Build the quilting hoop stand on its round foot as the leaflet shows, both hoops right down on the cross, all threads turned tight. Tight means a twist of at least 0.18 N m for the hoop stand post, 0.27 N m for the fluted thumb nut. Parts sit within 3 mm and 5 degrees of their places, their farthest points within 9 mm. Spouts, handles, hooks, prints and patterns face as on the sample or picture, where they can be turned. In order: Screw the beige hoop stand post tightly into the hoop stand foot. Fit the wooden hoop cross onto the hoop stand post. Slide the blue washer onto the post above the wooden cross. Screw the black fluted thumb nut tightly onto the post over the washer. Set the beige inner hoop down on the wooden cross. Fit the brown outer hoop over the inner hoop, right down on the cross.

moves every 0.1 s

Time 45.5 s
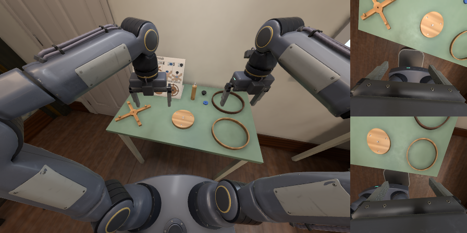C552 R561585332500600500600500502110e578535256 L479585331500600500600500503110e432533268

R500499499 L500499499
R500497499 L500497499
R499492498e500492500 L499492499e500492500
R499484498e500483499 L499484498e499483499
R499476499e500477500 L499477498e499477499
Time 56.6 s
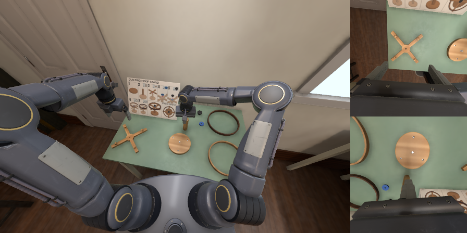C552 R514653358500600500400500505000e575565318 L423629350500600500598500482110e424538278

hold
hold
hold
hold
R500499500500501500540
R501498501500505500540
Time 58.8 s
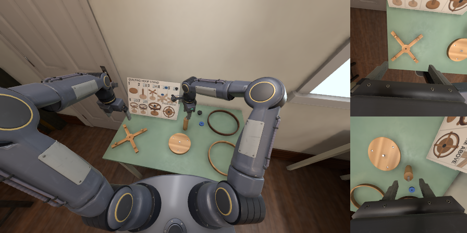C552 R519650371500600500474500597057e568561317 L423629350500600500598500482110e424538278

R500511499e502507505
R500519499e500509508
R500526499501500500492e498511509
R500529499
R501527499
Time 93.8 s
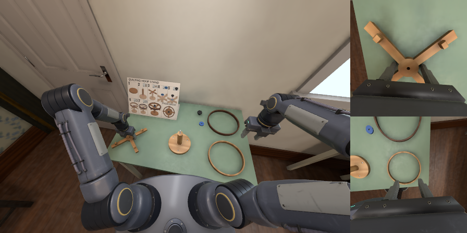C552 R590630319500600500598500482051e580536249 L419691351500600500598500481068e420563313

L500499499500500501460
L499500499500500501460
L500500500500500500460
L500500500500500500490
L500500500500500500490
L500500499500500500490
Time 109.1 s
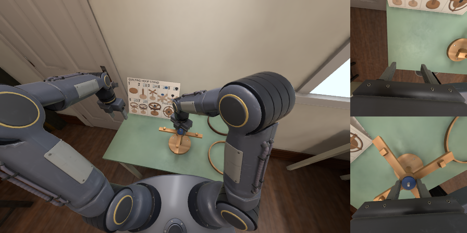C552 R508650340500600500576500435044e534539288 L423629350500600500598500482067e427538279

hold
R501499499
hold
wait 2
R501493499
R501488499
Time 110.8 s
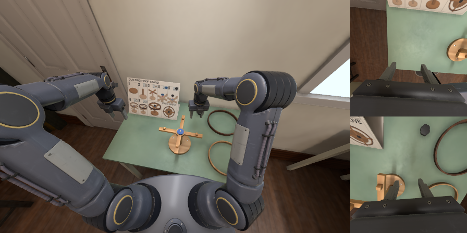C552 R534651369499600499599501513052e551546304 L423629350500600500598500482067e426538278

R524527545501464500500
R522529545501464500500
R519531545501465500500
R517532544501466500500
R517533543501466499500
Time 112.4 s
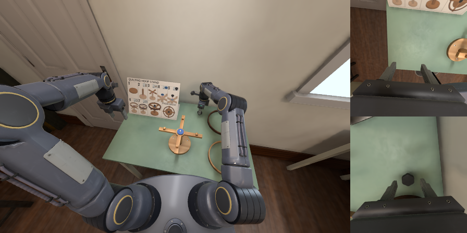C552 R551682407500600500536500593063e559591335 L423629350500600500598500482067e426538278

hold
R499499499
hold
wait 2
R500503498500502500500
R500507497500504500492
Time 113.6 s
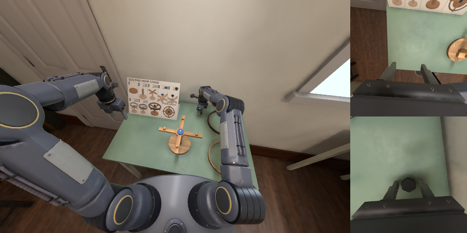C552 R550689407500600501541500591055e559595336 L423629350500600500598500482067e426538278

hold
hold
R501499499500500500460
R500500499500500500460
R500500499500500500460
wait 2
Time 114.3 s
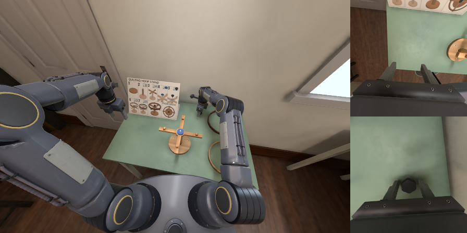C552 R550690407500600500541500591055e559596337 L423629350500600500598500482067e426538278

hold
R500499499500500500460
R500499499500500500490
R500499499500500500490
R500499499500500500490
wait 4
R501493498500499500500
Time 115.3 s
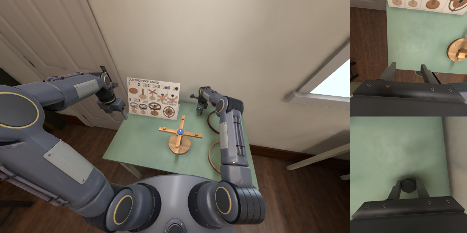C552 R550690407500600500541500591039e559596337 L423629350500600500598500482067e426538278

R500486497500495500500
R497477490500484500500
R493470481500471500500
R489463472500461500500
R486460464500455500500
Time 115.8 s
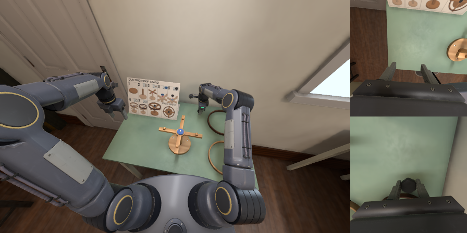C552 R548677400500600500504500600039e562581331 L423629350500600500598500482067e426538278

R485461460500454500500
R485462458500453500500
R484463457499454499500
R483464457499454499500
R481465457499454500500
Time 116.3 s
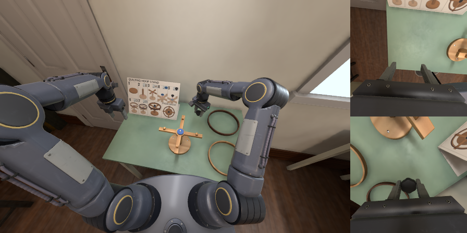C552 R539658379501600501427500569039e569560316 L423629350500600500598500482067e426538278

R480468457499453500500
R477472457499453500500e505479475
R474475457499453500500
R470479459500454500500
R467483460500453500500
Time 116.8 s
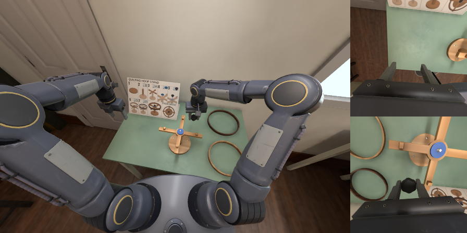C552 R528644359501600500400501499039e572549303 L423629350500600500598500482067e426538278

R464488461499453500500
R464493465499457500500
R468497472499465500500
R475500478499474501500
R485503487500485501500
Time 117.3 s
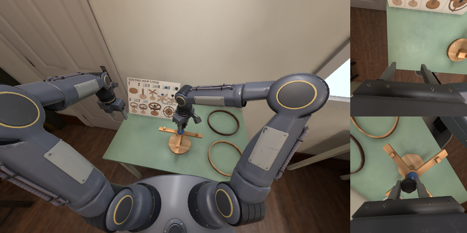C552 R509640340500600500431500428039e569548303 L423629350500600500598500482067e427538279

R494505494500494500500
R499503498500498500500
hold
hold
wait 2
R501500500
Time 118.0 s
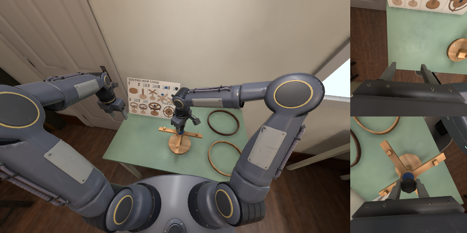C552 R508642339500600500436500423039e569548304 L423629350500600500598500482067e426538279

hold
hold
hold
R501503499
R501506499
R501508499
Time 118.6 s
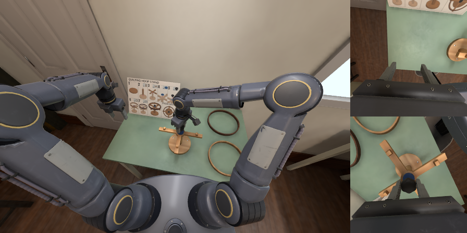C552 R508643339500600500436500424039e568549304 L423629350500600500598500482067e426538279

R500508499
R501507499
R501505499
R501503499
hold
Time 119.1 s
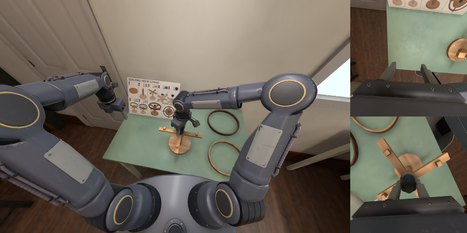C552 R508646339500600500436500424039e568550306 L423629350500600500598500482067e426538279

hold
R501502499500517500500
R501502498500535500500
R501502498500549500500
R501502498500558500500
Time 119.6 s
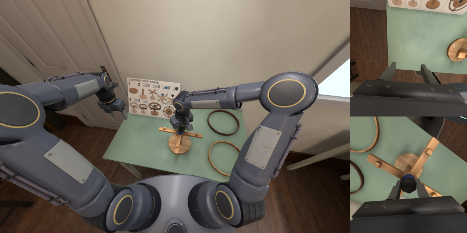C552 R508646339500600500406500466039e566548304 L423629350500600500598500482067e426538279

R500502499500561500500
R500502499500562500500
R500502499500563500500
R501502499500563500500
R501502499500562500500
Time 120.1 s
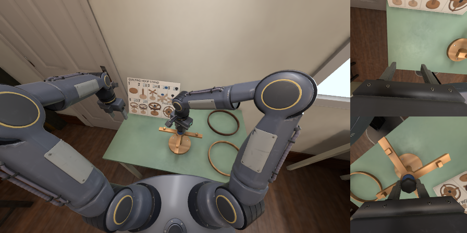C552 R507646339500600500429500570039e559544300 L423629350500600500598500482067e427538279

R500502499500562500500
R501502499500562500500
R501502499500562500500
R501502499500562500500
R501502499500563500500e482495492
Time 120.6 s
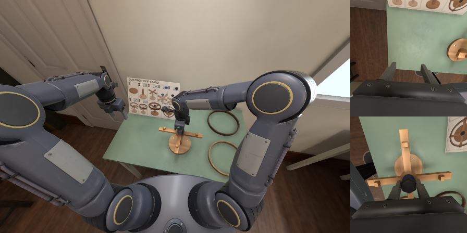C552 R507646340500600500531500595039e552540295 L423629350500600500598500482067e427538279

R501502500500563501500
R501502499500563500500
R501502499500563500500
R502502499500562500500
R502502499500562500500
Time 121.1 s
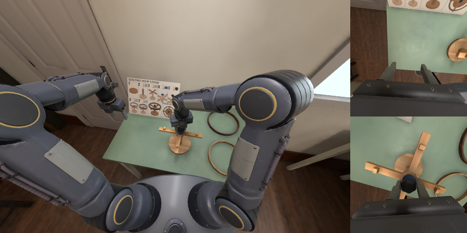C552 R508646340500600500599500512039e544538291 L423629350500600500598500482067e427538279

R502502499500562500500
R502502499500562500500e478499490
R502502499500564500500
R501502498500564500500
R501502498500563500500
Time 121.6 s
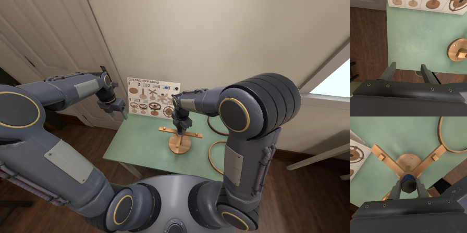C552 R508646340500600500563500422039e534537285 L423629350500600500598500482067e427538279

R501502498500562500500
R501502498500563500500
R501502498501562500500
R501503498501562500512
R501503498500554500500
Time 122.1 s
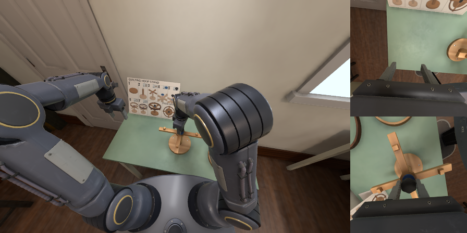C552 R508646339500600500449500414039e522539279 L423629350500600500598500482067e427538279

R501502498500543500500
R501502499500526500500
R501500499501510500500
L501499499
hold
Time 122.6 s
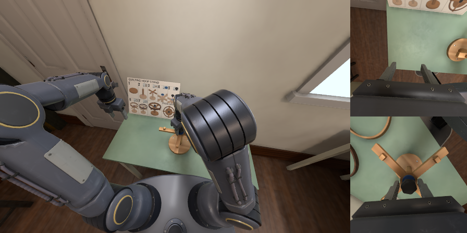C552 R508647339500600500425500434051e516541277 L423629350500600500598500482067e427538279

hold
hold
R500499499500482500500
R500499499500463500500
R501499500500449500500
R501499500500442500500
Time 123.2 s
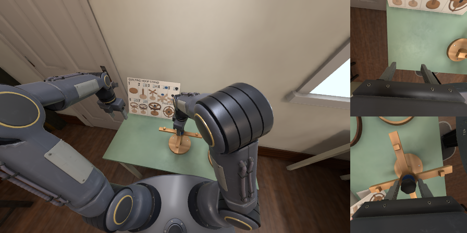C552 R508647339500600500472500404051e522539280 L423629350500600500598500482067e427538279

R500499500500439500500
R500499499500439500500
R500499499500438500500
R501499499500438500500
R501499499500439500500
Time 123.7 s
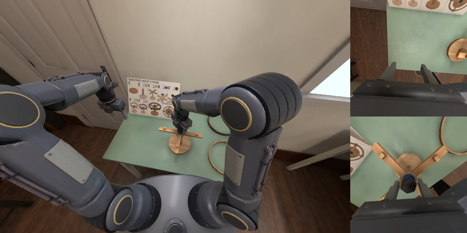C552 R508647340500600500574500433051e534537285 L423629350500600500598500482067e427538279

R501499499500438500500
R501499499500439500500
R501500499500440500500
R500500499500439500500
R500499499500439500500
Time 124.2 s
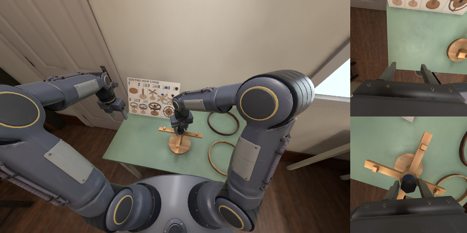C552 R507647339500600500593500538051e545538291 L423629350500600500598500482067e427538279

R501499499500439500500e513503508
R501500499500439500500
R500500498500438500500
R501500499500439500500
R501499499500438500500
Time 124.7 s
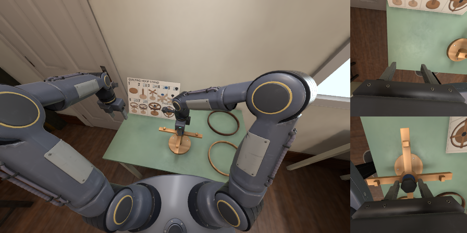C552 R508647339500600500508500600051e552540295 L423629350500600500598500482067e426538279

R501499499500437500500
R500500499500438500500
R500500499500439500500
R500500499501438500500
R501499499501438500500
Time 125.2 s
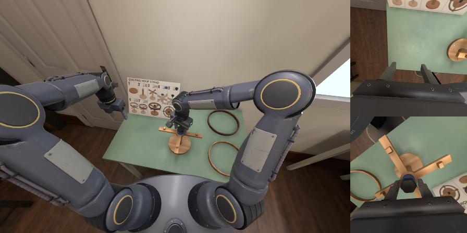C552 R507647339500600500413500549051e559544300 L423629350500600500598500482067e426538279

R501499499500438500500
R500499499500439500500
R500500499500439500500
R501500499500441500481
R501500499500446500500
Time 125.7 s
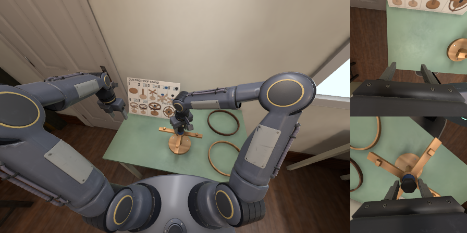C552 R508647340500600500417500445050e566549305 L423629350500600500598500482067e426538279

R500499499500454500500
R500500499500473500500
R501500499500493500500
R501500499500516500500e494495496
R501500499500535500500
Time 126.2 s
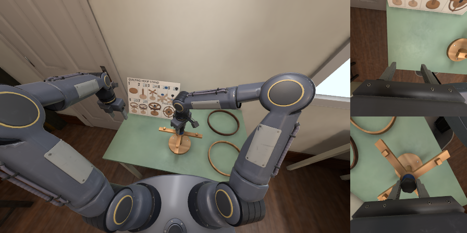C552 R507647339500600500427500432039e568550306 L423629350500600500598500482067e426538279

R501500499500549500490
R501500499500557500500
R501500499500562500500
R501500499500562500500
R501500499500561500500
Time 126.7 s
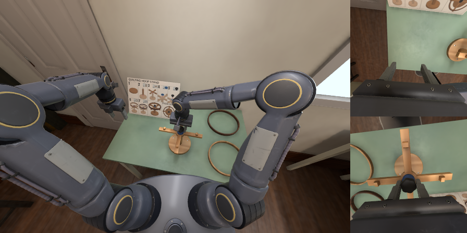C552 R508647339500600500405500530039e562545302 L423629350500600500598500482067e427538279

R501500499500561500500
R501500499500561500500
R501500499500562500500
R501500499500561500500
R501500499500561500500
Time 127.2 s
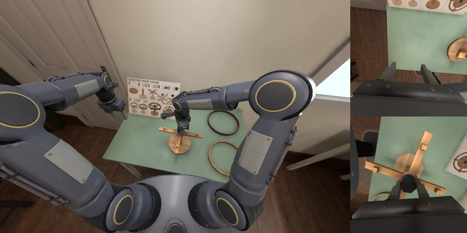C552 R508647339500600500485500599039e555542297 L423629350500600500598500482067e427538279

R501500499500561500500
R501500499500562500500
R501500499500563500500
R501500499500562500500
R501500499500561500500
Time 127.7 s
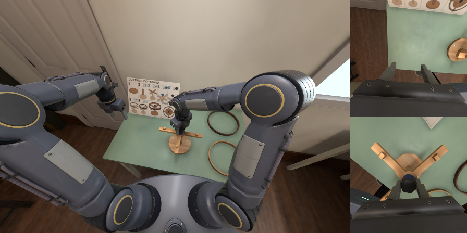C552 R508647339500600500583500556039e548539293 L423629350500600500598500482067e427538279

R501500499500561500500e480496490
R501500499500561500500
R501500499500562500500
R501500499500562500500
R501500499500561500500
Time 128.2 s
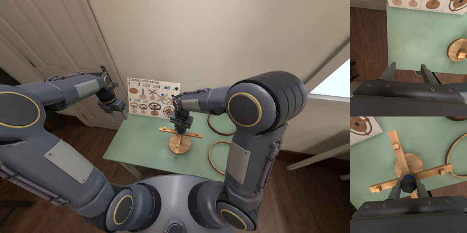C552 R508647340500600500587500450039e538538287 L423629350500600500598500482067e427538279

R501500499500561500500
R501500499500562500500
R501500499500561500500
R501500499500562500500
R501500499500561500500
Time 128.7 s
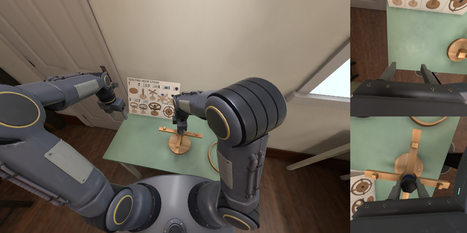C552 R508647340500600500493500400039e527538282 L423629350500600500598500482067e427538279

R501500499500561500512
R501500499500555500500
R501500499500545500500
R501500499500526500500
hold
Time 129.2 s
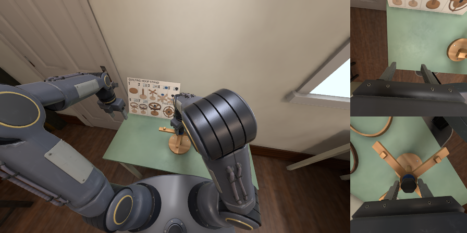C552 R508647340500600500426500432051e516541278 L423629350500600500598500482067e427538279

R501500499500501500500
hold
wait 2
R501499499500488500500
R501499499500474500500
R501499499500458500500
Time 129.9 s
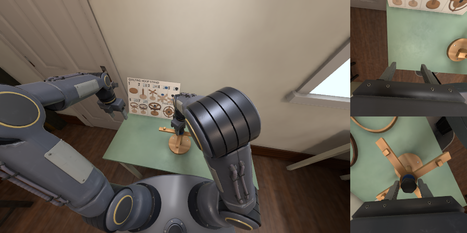C552 R508647340500600500440500420051e519540279 L423629350500600500598500482067e427538279

R501499499500447500500
R501499499500441500500
R501499499500440500500
R500499499500440500500
R500500499500440500500
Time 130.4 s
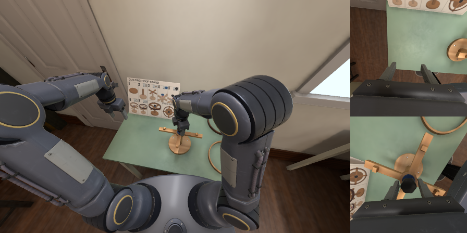C552 R508647339500600500539500408051e531538284 L423629350500600500598500482067e427538279

R501500499500441500500
R501499499500440500500
R501499498500439500500
R501499499500440500500
R501500499500440500500
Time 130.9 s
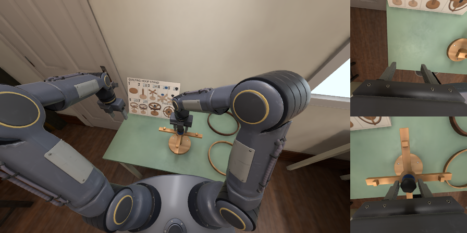C552 R508647339500600500600500493051e542538289 L423629350500600500598500482067e427538279

R500500499500441500500
R501500498500439500500
R501499499500440500500
R501499499500440500500e512504508
R500499499500440500500
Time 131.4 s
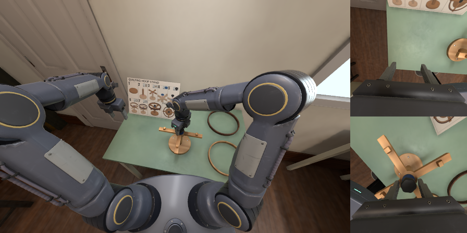C552 R508647339500600500552500585051e550540294 L423629350500600500598500482067e426538279

R500500499500441500500
R501500499500440500500
R501500499500440500500
R501499499500440500500
R500499499501439500500
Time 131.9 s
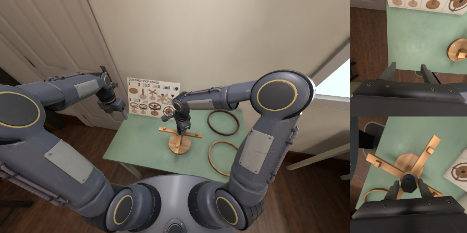C552 R508647339500600500448500586051e557543299 L423629350500600500598500482067e426538279

R500500499501440500500
R501500499500439500500
R501500499500442500481
R500499499500452500500
R500499499500465500500
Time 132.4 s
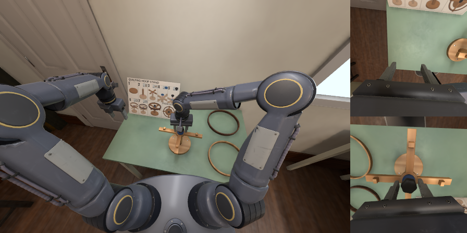C552 R508647339500600500400500499051e563547303 L423629350500600500598500482067e426538279

R500499499500482500500
R501500499500495500500
R501500499500511500500
R501500499500526500500
R501500499500542500490
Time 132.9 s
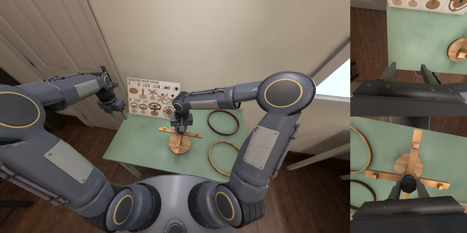C552 R508647339500600500400500500039e563547303 L423629350500600500598500482067e427538279

R501500499500554500500
R501500499500559500500
R501500499500560500500
R501500499500561500500
R501500499500560500500e484493490
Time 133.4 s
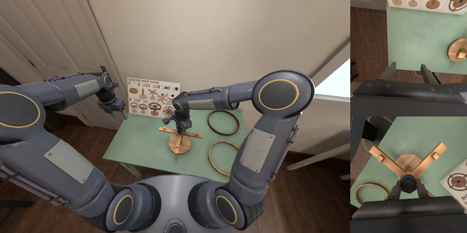C552 R507647339500600500450500587039e557543299 L423629350500600500598500482067e427538279

R501500499500561500500
R501500499500560500500
R502500499500561500500
R502500499500561500500
R501500498500561499500
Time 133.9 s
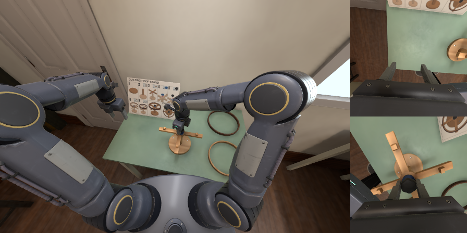C552 R508647340499600500555500583039e550540294 L423629350500600500598500482067e427538279

R501500498500560500500
R501500498500560500500
R501500498500560500500
R501500498499561500500
R501500498499561500500
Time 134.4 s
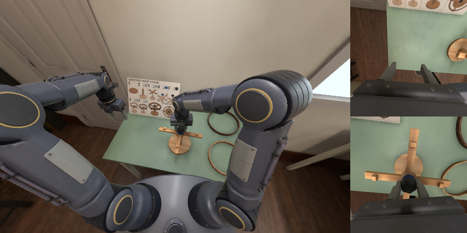C552 R508647340500600500599500489039e541538289 L423629350500600500598500482067e427538279

R501500498500561500500
R501500498500560500500e477499490
R501500498500561500500
R501500498500560500500
R501500498500561500500
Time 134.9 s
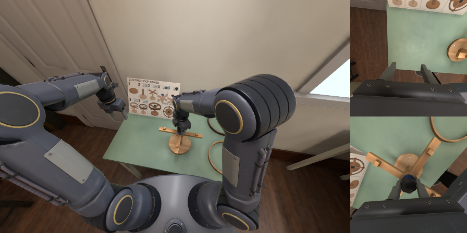C552 R508647339500600500545500411039e530538284 L423630350500600500598500482067e427538279

R501500498500561500500
R501500499500560500500
R501500499500558500512
R501500499500549500500
R501500499500534500500
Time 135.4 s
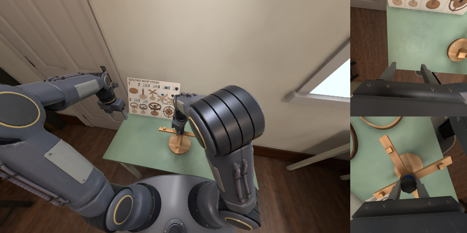C552 R508647339500600500437500422039e518540278 L423630350500600500598500482067e427538279

R501500499500519500500
hold
hold
hold
hold
R500499499500483500500
